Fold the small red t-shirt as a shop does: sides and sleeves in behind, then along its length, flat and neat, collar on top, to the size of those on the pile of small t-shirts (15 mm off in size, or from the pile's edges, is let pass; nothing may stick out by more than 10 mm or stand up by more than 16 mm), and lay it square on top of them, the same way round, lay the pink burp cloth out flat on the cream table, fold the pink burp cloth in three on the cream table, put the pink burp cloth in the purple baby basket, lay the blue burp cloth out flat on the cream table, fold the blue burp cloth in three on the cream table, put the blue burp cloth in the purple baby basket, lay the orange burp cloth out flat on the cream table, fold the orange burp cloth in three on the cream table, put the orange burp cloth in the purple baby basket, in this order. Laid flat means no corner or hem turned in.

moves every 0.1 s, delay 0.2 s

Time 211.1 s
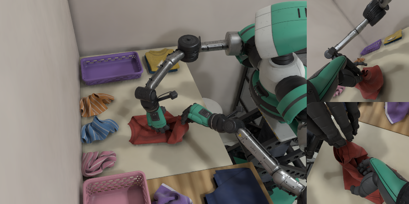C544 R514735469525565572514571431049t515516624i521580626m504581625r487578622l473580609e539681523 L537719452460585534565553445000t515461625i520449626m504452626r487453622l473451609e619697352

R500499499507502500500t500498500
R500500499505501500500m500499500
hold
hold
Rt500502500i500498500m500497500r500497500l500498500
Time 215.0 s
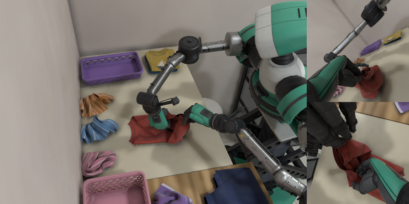C544 R516736472526556579513579440024t515528624i521567625m504568625r487565622l473567609e540681520 L538719452459585534565553445000t515461625i520449626m504452626r487453622l473451609e620696352

Rt500501500i500498500m500498500r500499500l500499500
Ri500499500m500501500r500496500l500496500
Rt501508498i500496499m500499499r500495500
Rt500501500i500499500m500499500r500499500l500499500
Rt500504499i500498499m500498500r500498500l500498500
Rt499497501i500500501m500500501r500501500l500501500
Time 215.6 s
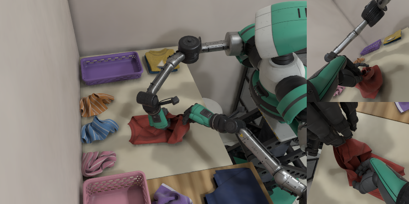C544 R516736472526556579513579440020t515531624i521564625m504567625r487563622l472565609e540681520 L538719452460585534565553445000t515461625i520449626m504452626r487453622l473451609e620696352

Ri500501500r500499500l500499500
Rt500504499i500498499m500499499r500498500l500498500
Rt500500501i500499500m500498500r500501500l500501500
Rt500502500i500499500m500499500r500498500l500498500
Rt501507498i500497499m500498499
Rt500499500i500500501m500498500r500501500l500501500
Rt500501500i500501500m500499500r500498500l500499500
Rt500504499i500499500m500499500
R500500501t500499501i500499500m500497500r500500499l500499500
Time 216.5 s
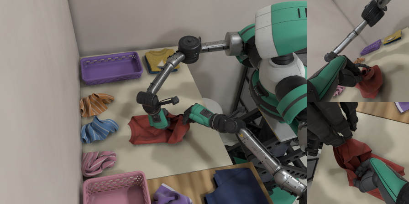C544 R516736472526556579513579440012t515535623i521561625m504563625r487561622l472563609e540681520 L538719452460585534565553445000t515461625i520449626m504452626r487453622l473451609e620696352

Rt500502500i500498500m500499500r500498500l500498500
Rt499496502i500500501r500502500l500501500
Rt500502500i500499500m499500500r500497500l500497500
Rt500499500i500499500m500498500r501500500l501500500
Rt500503499m500500501r500496500l500497500
Rt500506498i500497499m500499500l500498500
Rt500501500i500497500m500496500r500499500l500499500
Rt500501500i500499500m500499500r500499500l500498500
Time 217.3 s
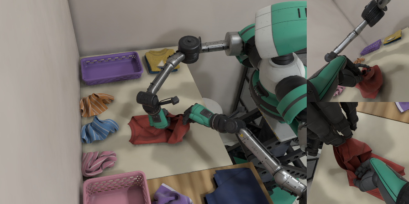C544 R516736472526556579513579440009t515536624i521559625m504561625r488558622l472560609e539681520 L538719452460585534565553445000t515461625i520449626m504452626r487453622l473451609e620696352

Rt501506498i500497499m500498499r500499500
Rt500498501i500501500m500499500r500499500l500499500
Rt500503499i500498499m500498499r500497500l500498500
Rt501507497i500495498m500497499
Rt501512495i500493498m500496499
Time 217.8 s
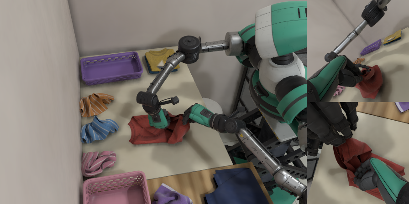C544 R516736472526556579513579440002t515540623i521557624m504558625r487555622l472557609e539681520 L538719452460585534565553445000t515461625i520449626m504452626r487453622l473451609e620696352

hold
Rt501509497
Ri499494498l501499500
Rt502508497i499493498r500499500
Rt502508497m500499500l500498500
hold
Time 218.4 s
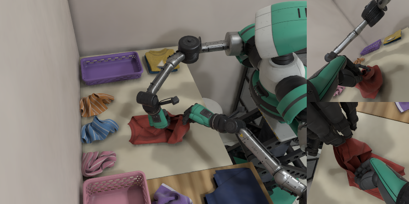C544 R516736472526556579513579440000t515545621i521555625m504554624r487553622l472555609e539681520 L538719452460585534565553445000t515461625i520449626m504452626r487453622l473451609e620696352

Rm500498499r500499500
Rt502509496i500492497
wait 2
Rt502509497
hold
R499497501498501500500 L500499500500500499500
R498493502496502501500r500499500l500499500 L498497500499499498500
R498490504494503502500 L497496501498499498500
R498489504493503502500 L497495501498499498500
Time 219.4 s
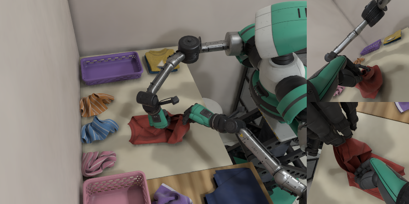C544 R516736472527556578513578439000t515546622i522555625m504553623r487551622l472553609e539681521 L538719452460585534565553445000t515461625i520449626m504452626r487453622l473451609e620696352

R497488504493503501500 L497495500498498498500
R497488504492503501500t502509496 L496495500498498497500
R497488504492504502500e501492520 L496495500497498497500
R497488505492505503500 L495495501497498497500
R496488505493506504500 L495494501497498497500
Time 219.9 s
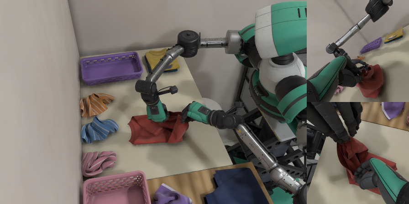C544 R515731474529566569508570429000t515546622i522555625m504553623r487550622l472552609e539679530 L536717452463588530569548446000t515461625i520449626m504452626r487453622l473451609e616696353

R496489505493507505500 L495494500497498496500
R496489505493507505500 L496494500497498496500
R496490505493507505500 L495494501497497497500
R496490505493507505500 L495494501497498497500
R496491505494506504500 L496494500497498497500
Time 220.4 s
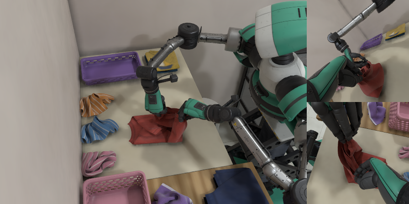C544 R513725476530577556495560420000t515546622i522555625m504553623r487550622l472552609e540676541 L534714452468592524574540446000t515461625i520449626m504452626r487453622l473451609e609696355

R496492504494506504500 L497495500498498497500
R496494503494506504500 L496496500498498497500
R496495504495505504500 L496496501498499498500
R497496504496504503500 L497496501498499498500
R497496503497503502500 L498497500
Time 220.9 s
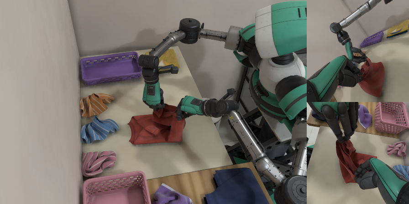C544 R511722477529586542481549415000t515546622i522555625m504553623r487550622l472552609e542675550 L531712452473594519578533447000t515461625i520449626m504452626r487453622l473451609e603695357

R499498501498502501500 L499498500499499499500
hold
hold
hold
hold
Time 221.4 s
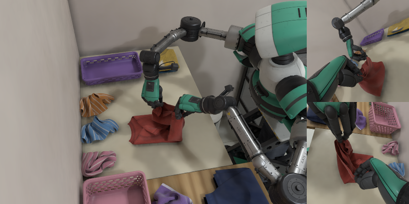C544 R509720478528589537475544414000t515546622i522555625m504553623r487550622l472552609e543675554 L530710452475595516580530448000t515461625i520449626m504452626r487453622l473451609e601694358

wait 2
R500497502499502501500 L498498500499499499500
R501494503498504503500 L496497501499498497500
R501492504498505504500 L495497502498497496500
R501492505498506504500 L494496501497497495500
R501491505498506504500 L494496501497497495500
R501491505497506505500 L493496502497497495500
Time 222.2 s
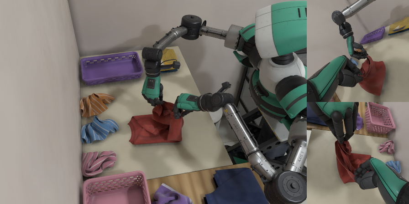C544 R510718479527591533469540414000t515546622i522555625m504553623r487550622l472552609e544675557 L529710452478597514582526450000t515461625i520449626m504452626r487453622l473451609e597694360

R501490506497507505500 L492496502497496495500
R501490506497508505500 L492495502497496494500
R501489506497508506500 L492495502497496494500
R501489506497508506500e509493515 L492495502497496494500
R502489506497508506500 L492495502497496494500e485489511
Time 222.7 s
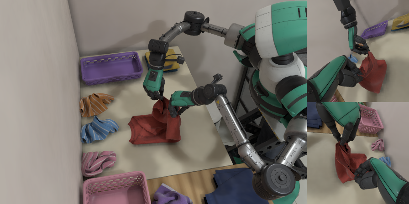C544 R510714482522594524454532417000t515546622i522555625m504553624r487550622l472552609e547673564 L525708453488599508588514454000t515461625i520448626m504452626r487453622l473451609e589691365

R502490505497508505500 L492495502496496494500
R501490505497507505500 L492495502496496495500
R501491505497507505500 L493496502497496495500
R501491505497506505500 L494497501498496495500
R501492504498506504500 L494496501498497496500
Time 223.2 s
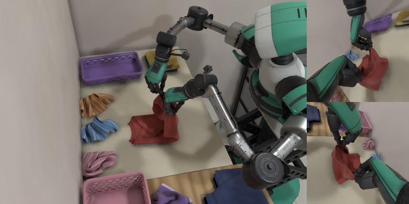C544 R510708484515598516440522423000t515546622i522555625m504553624r487550622l472552609e552671571 L521706454499600501592502460000t515461625i520448626m504452626r487453622l473451609e581686371

R501492504498506503500 L495497501497497496500
R501493504498505503500 L495497501498498497500
L497498501499499498500
hold
R501500499500500500500
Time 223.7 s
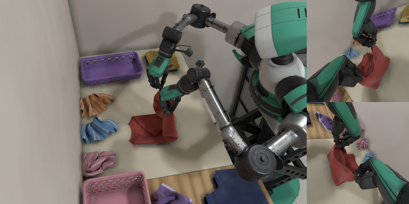C544 R510705486510599510432514428000t515546622i522555625m504553624r487550622l472552609e555670575 L518704454506600498594493465000t515461625i520448626m504452626r487453622l473451609e577684376

hold
hold
hold
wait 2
R504498502500500501500 L503498499
R508496503499501502500 L506496499500500501500
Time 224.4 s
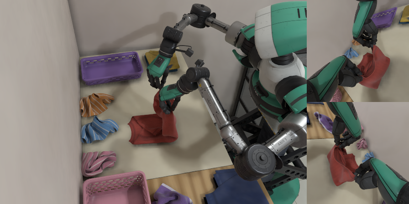C544 R510705486510599510432514429000t515546622i522555625m504553624r487550622l472552609e555670576 L518704454507600498593493465000t515461625i520448626m504452626r487453622l473451609e577683376

R510494504 L509495499
R511494505498501502500 L510495499500500501500
R512493505498501502500 L511494498501500501500
R513493505498501502500 L511494498501500502500
R514493505498501502500 L511494499
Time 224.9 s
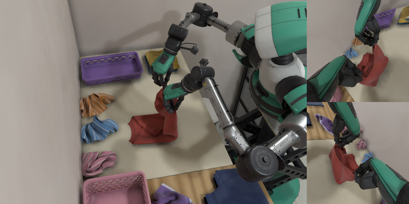C544 R515703488507599508430510429000t515546622i522555625m504553624r487550622l472552609e558670579 L522702454505600498594495465000t515461625i520448626m504452626r487453622l473451609e578683375

R514493505 L511494499500500501500
R513494505498501501500 L511494499501500501500
R512495505498501501500 L510495498501500502500
R511495505499501502500 L509495499
R509495504 L508495499
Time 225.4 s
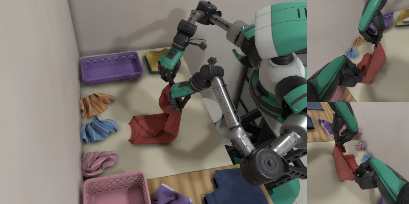C544 R522699490504600504429506430000t515546622i522555625m504553624r487550622l472552609e563670584 L528699453502600499594498465000t515461625i520448626m504452626r487453622l473451609e580683372

R505497502 L505497499500500500500
R502499500499500500500
hold
L500500500500500500500
hold
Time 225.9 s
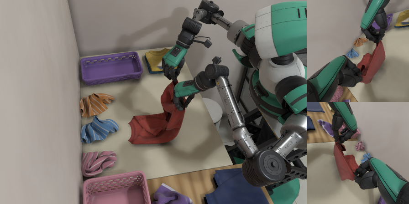C544 R525698492502600502428503431000t515546622i522555625m504553624r487550622l472552609e566671587 L530698452501600500594499465000t515461625i520448626m504452626r487453622l473451609e581682371

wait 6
R499499500 L499499500 B499500500
R497499500 L497499500 B497500500
R496500499 L496499500 B496500500
R496500499 L496499499 B495500500
R494499499 L494500498 B493500500
R492499499e497496496 L492500498 B492500500
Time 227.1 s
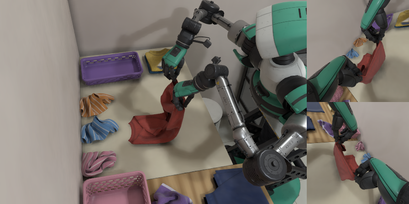C544 R524698492502600502428503430000t515546622i522555625m504553624r487550622l472552609e567671586 L530698453501600500594499465000t515461625i520448626m504452626r487453622l473451609e582682371

R492499498 L492499499 B491500500
R490499498 L490499498 B490500500
R489501498 L489500498 B488500500
R488500498 L488499498 B488500500
R488499498 L488499498 B487500500
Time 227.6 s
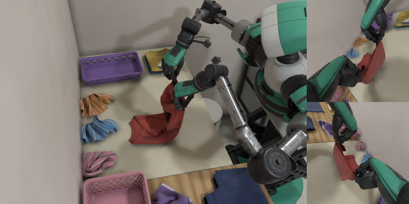C544 R524698492502600502428503431000t515546622i522555625m504553624r487550622l472552609e569670586 L530698452501600500594499465000t515461625i520448626m504452626r487453622l473451609e586682373

R487499498500500500500 L487499497500500501500 B486500500
R486500497 L486500497 B485500500
R486499497 L486499497 B485500500
R485499497 L485500497 B484499500
R484500497 L484500497 B483499500
